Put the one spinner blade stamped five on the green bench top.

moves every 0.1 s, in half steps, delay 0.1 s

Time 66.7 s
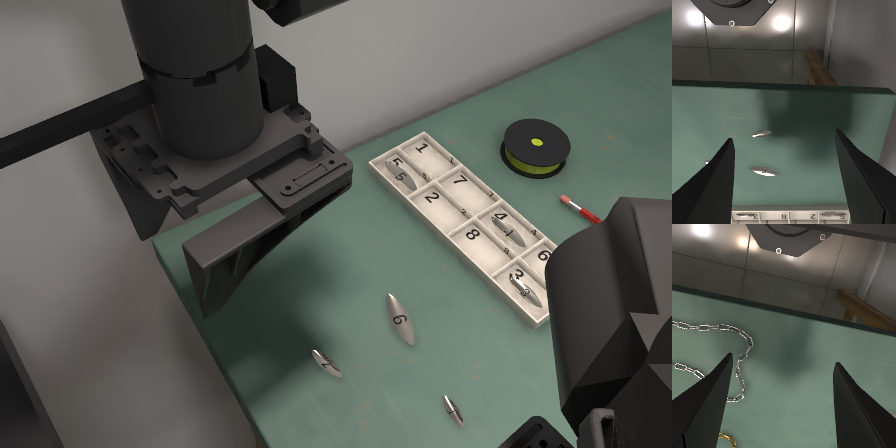C552 R515591253500600500440500580075 L476592312501600499442501581075

hold
L506504513501510504500
L518508534504524507500
L533514554506540511500
L548518573505554515489
L555518583506562517500
L558520586506568519494
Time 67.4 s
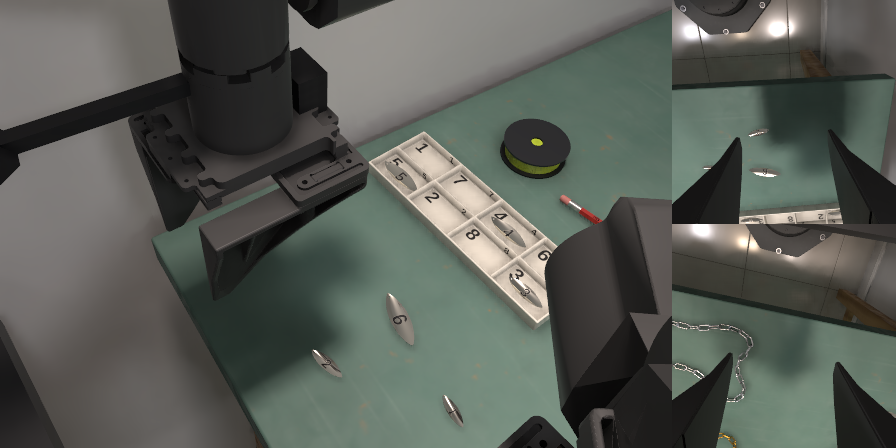C552 R515591253500600500440500580075 L480594317496600500452498588064

L556522587504572520500
L554522585505574521493
L549522585503574522500
L548522585503574522493
L549520585503574522500
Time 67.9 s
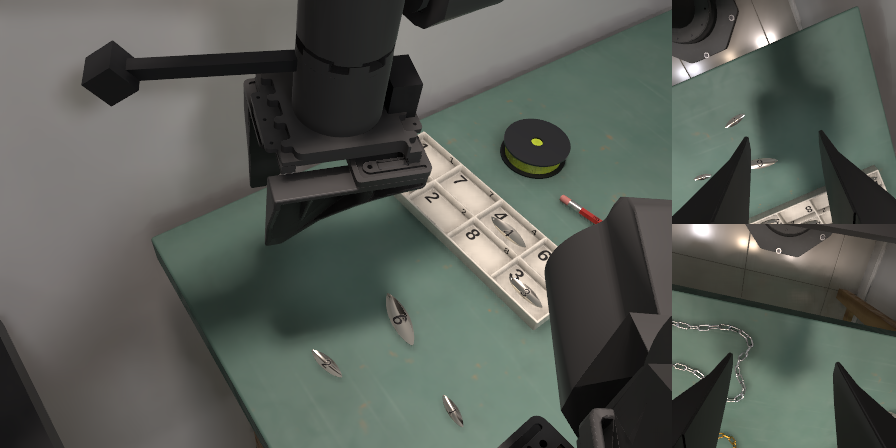C552 R515591253500600500440500580075 L490598330488599505483493598044

L552520586501576523493
L556522585501574523500
L560522585501574523493
L562524585501574523500
L563526582503574522492
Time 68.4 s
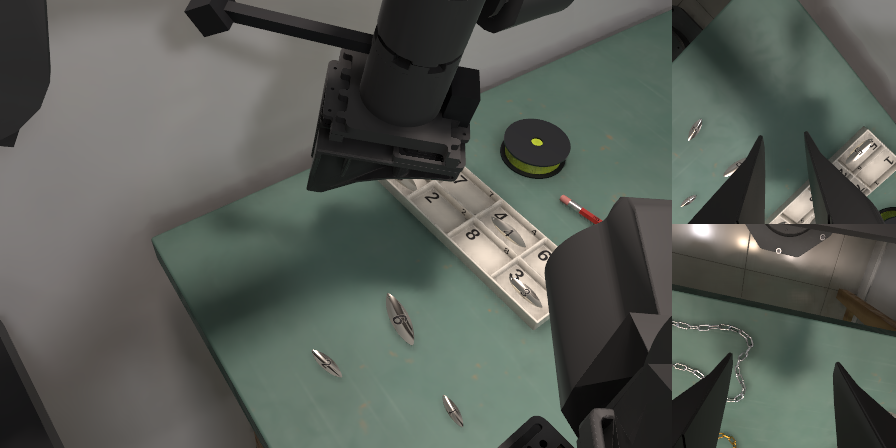C552 R515591253500600500440500580075 L499601344482598511519492598030

L564526584504572520500
L565528588508572516500
L566532590508570516500
L564540590508570518500
L560556585506568519500
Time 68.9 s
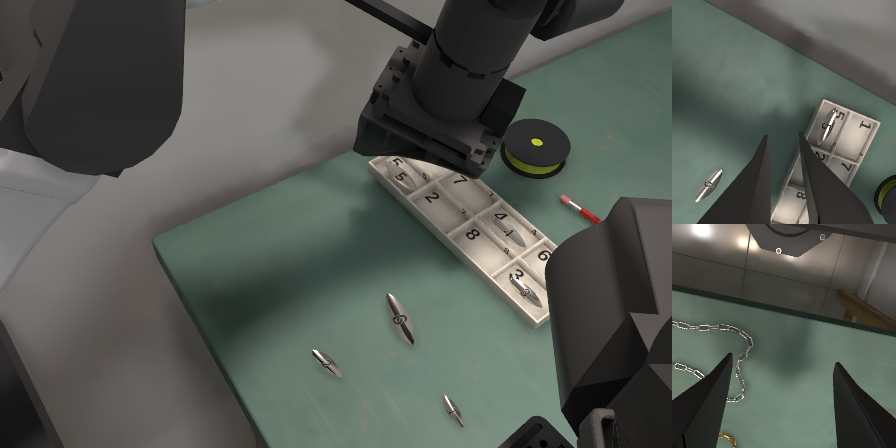C552 R515591253500600500440500580075 L510605357481596521551492585022

L554576575506566519500
L544576555504558518500
L530558532503550514500
L519538519501540510500
L507526508501528510500
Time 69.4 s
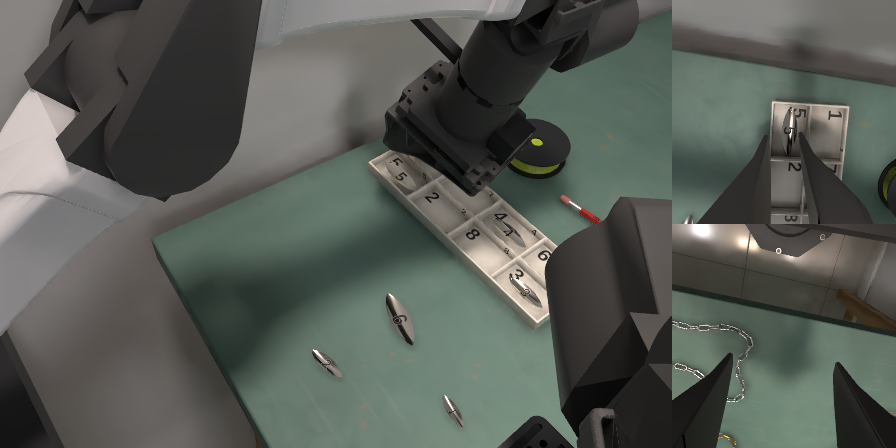C552 R515591253500600500440500580075 L517614365481594528573494568022

L504512505
hold
hold
L506508506500508500500
L504534507494510502500
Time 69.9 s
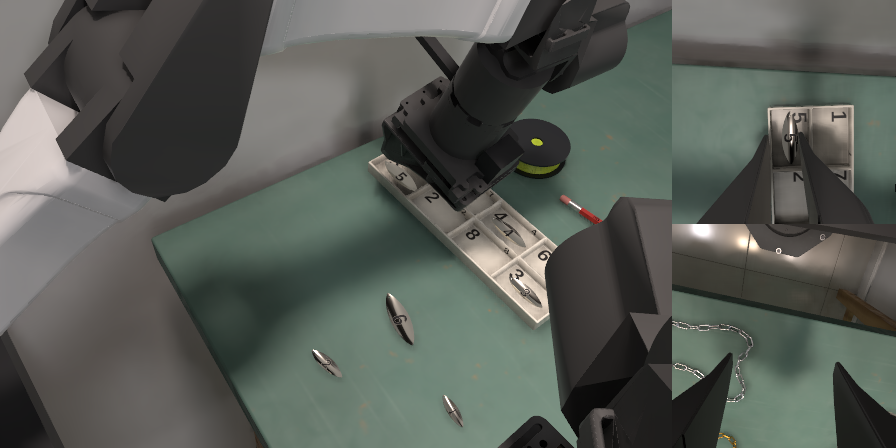C552 R515591253500600500440500580075 L518618366480594529580498560022

L503550508491514503500
L500562506489514506500
L497566503487514506500
L494566500488510508500
L490558501
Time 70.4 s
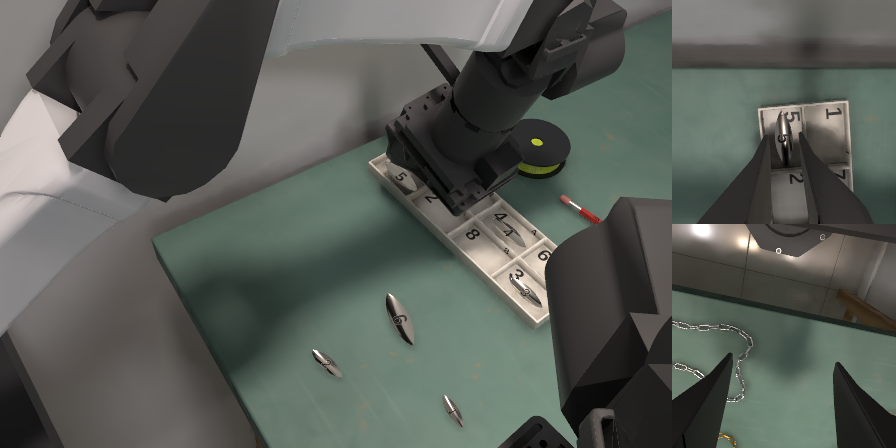C552 R515591253500600500440500580075 L519621367482594528583499556022

hold
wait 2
L493530498
L493534498
L493538498
L493544498
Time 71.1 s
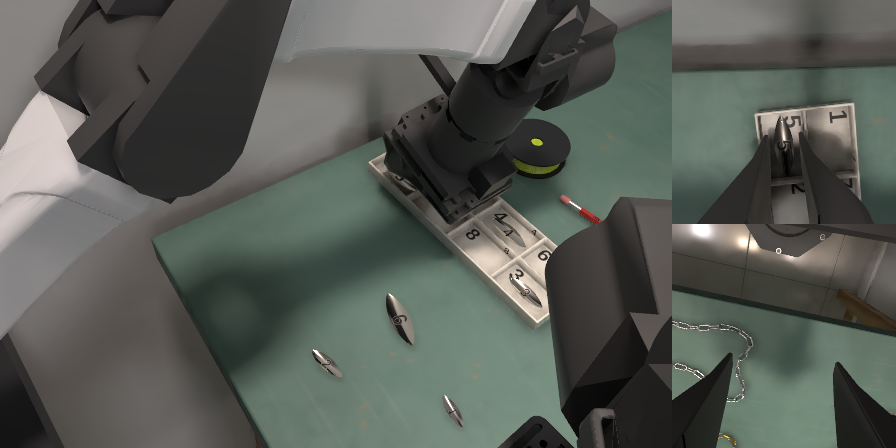C552 R515591253500600500440500580075 L519624367481594527584501554022

L493552498
L491560497492500509500
L487564494
L487558494
hold
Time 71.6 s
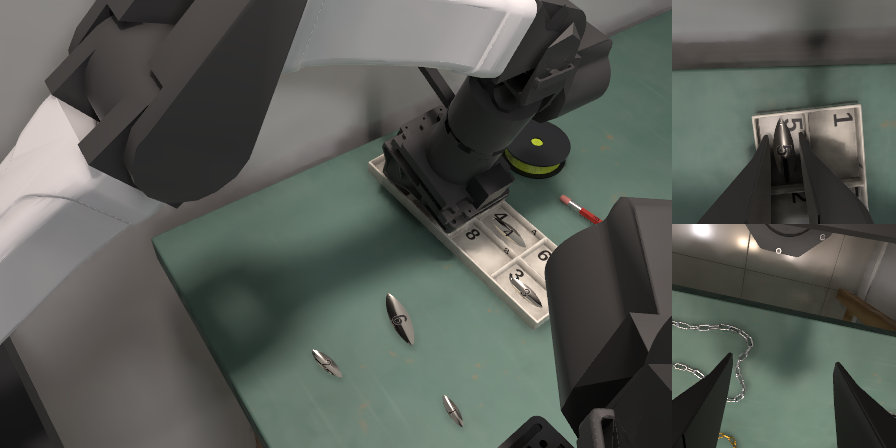C552 R515591253500600500440500580075 L519627367480594527584502554022

hold
L490546495494500506497
hold
hold
L490546495494500506497
hold
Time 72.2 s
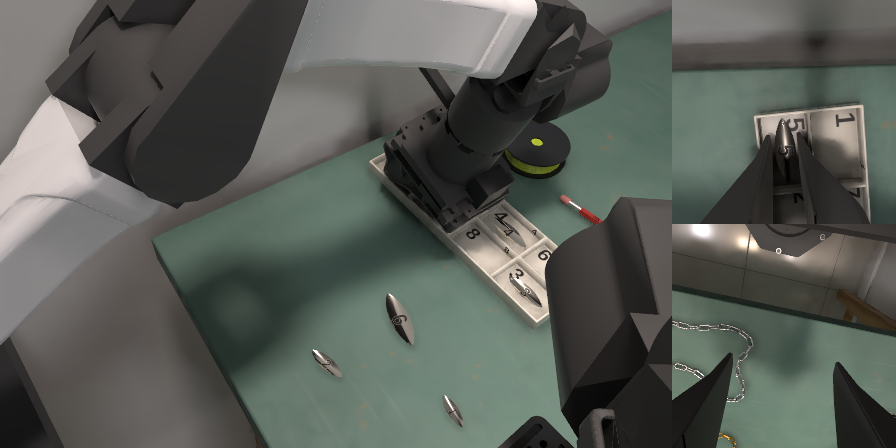C552 R515591253500600500440500580075 L518627368480594527584503554016

L490546495494500506497
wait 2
L495522497494500502500
L503476503499500496500
L501448497
L490434484
L486430477497498499500
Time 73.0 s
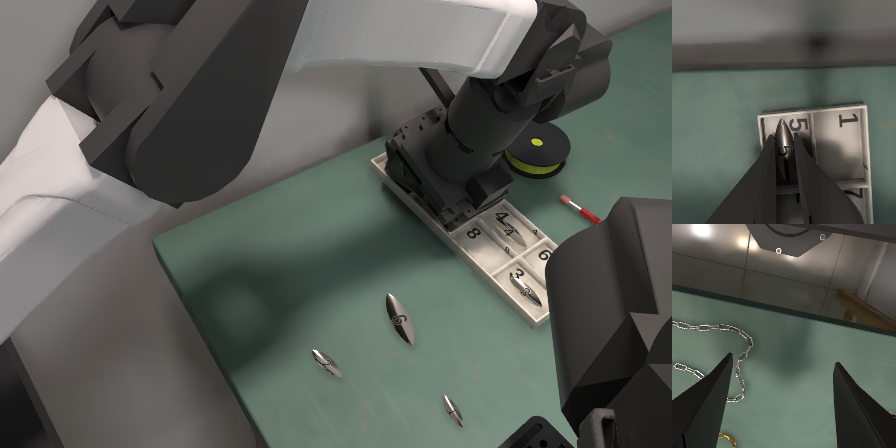C552 R515591253500600500440500580075 L518627367479594527584503554015

hold
L490444484
hold
hold
L495496485500498494500
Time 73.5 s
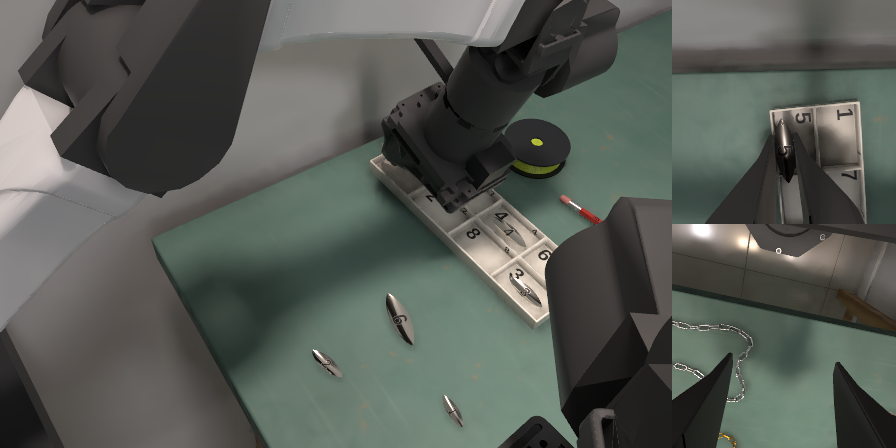C552 R515591253500600500440500580075 L517620366480594527584502554015

L495500479504498488500
L477502461506498485500
L463500447
L459508446506500485500
L464522455504500488500
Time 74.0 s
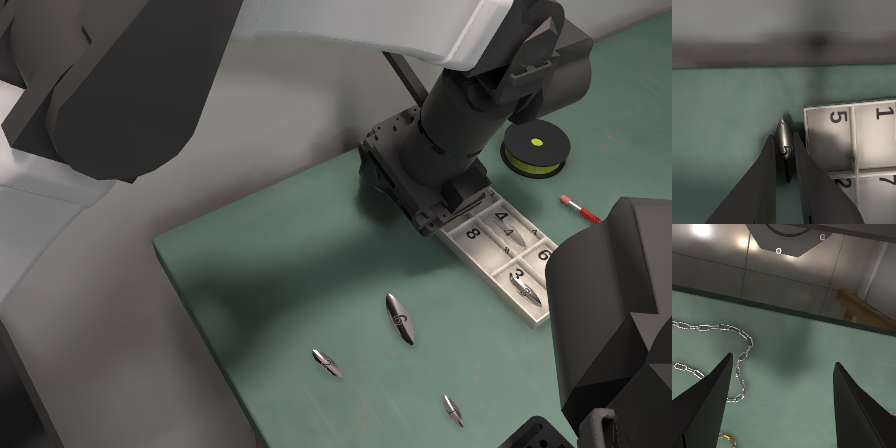C552 R515591253500600500440500580075 L511623361478594526584504554015

L475544470502500493500
L485560482499498498500
L494558487
L499548490497498499500
hold
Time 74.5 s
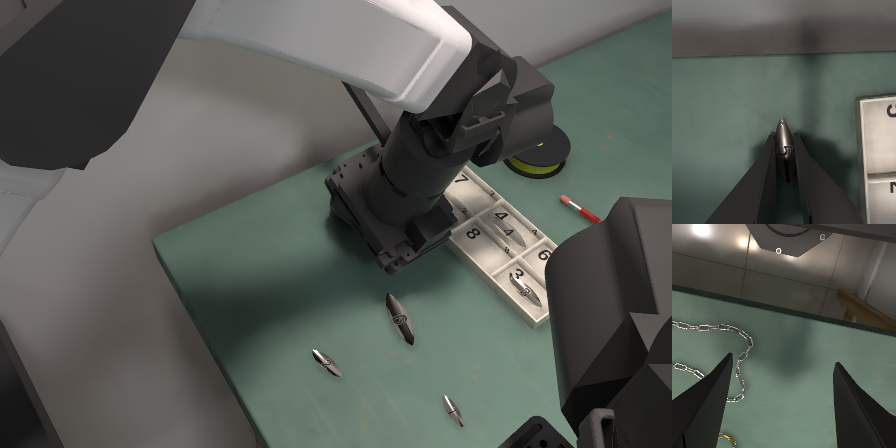C552 R515591253500600500440500580075 L505628356479594526584504554015

L497536491
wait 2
L497530491496498501515
L497524491
L497520491
L490510484
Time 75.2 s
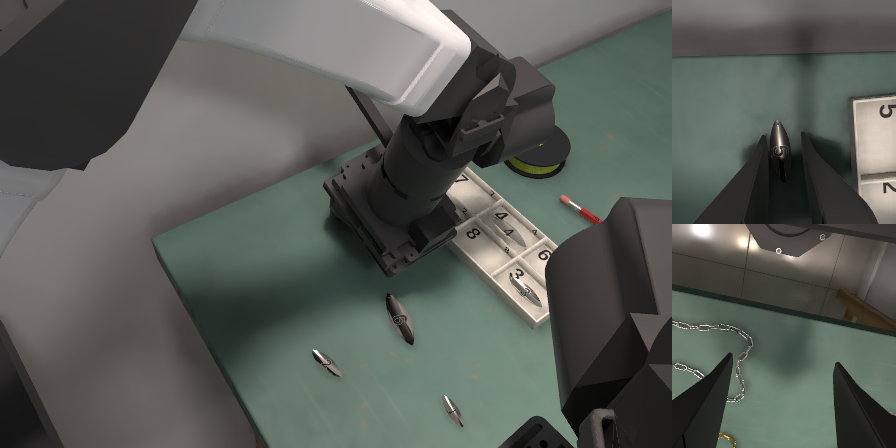C552 R515591253500600500440500580075 L506628356481594528584501554025

L496478489494498502500
L504442492496498499512
L502404493
L501370496499498496508
L503354497501498491500
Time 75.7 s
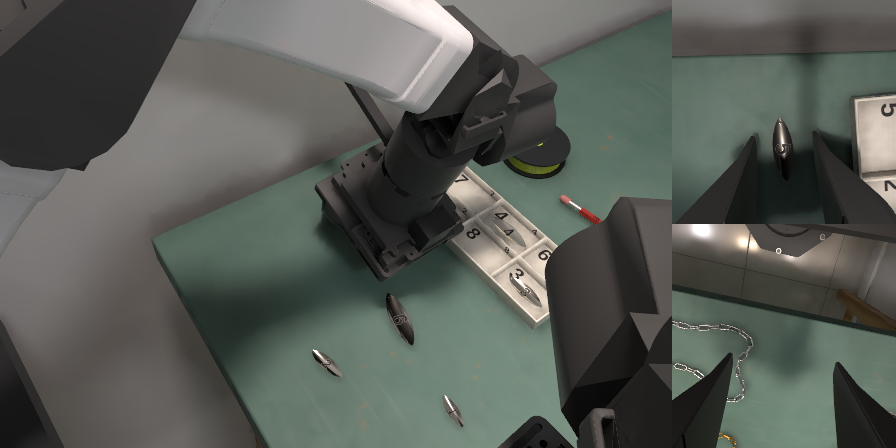C552 R515591253500600500440500580075 L506627356479594526584504554042

L503358497503498491500
L498388494
hold
hold
hold
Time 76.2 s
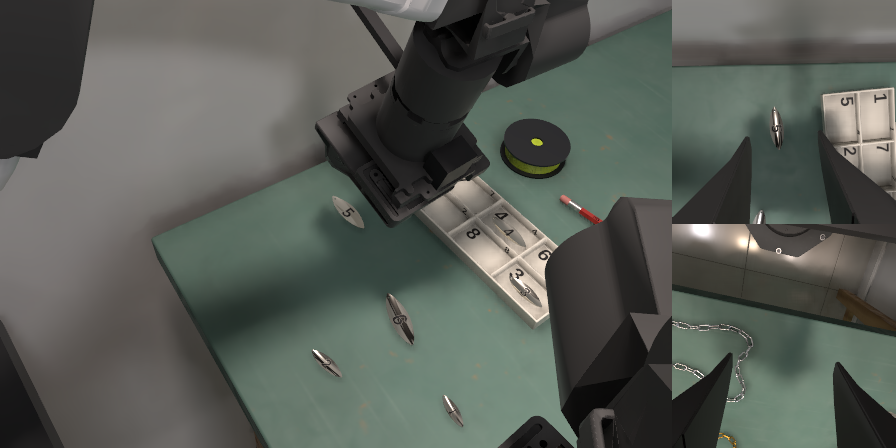C552 R515591253500600500440500580075 L507609357483594528584499554050

hold
hold
hold
hold
hold
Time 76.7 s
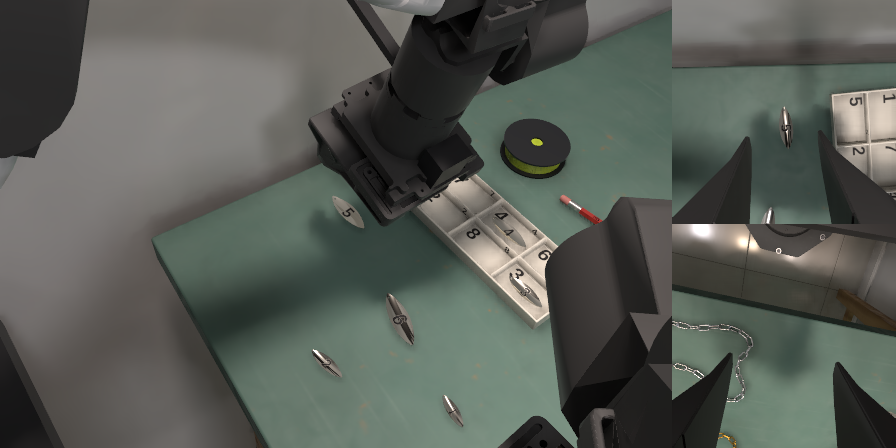C552 R515591253500600500440500580075 L505608356480594527584502554050

hold
hold
hold
hold
hold
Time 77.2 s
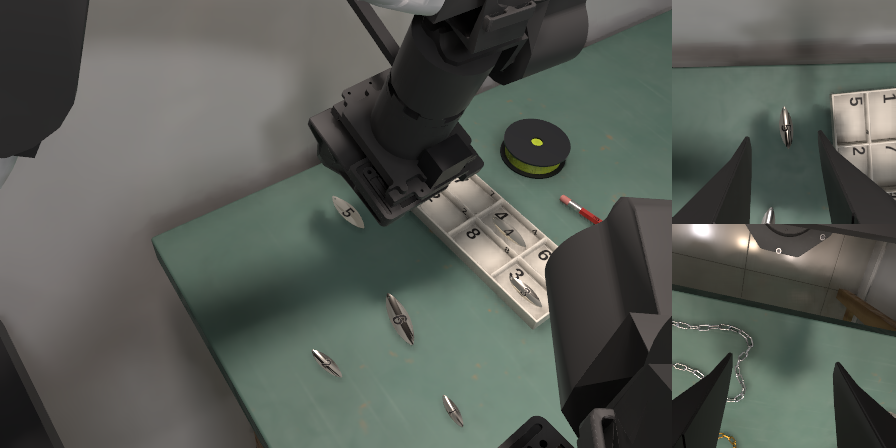C552 R515591253500600500440500580075 L505608356480594527584502554050

done
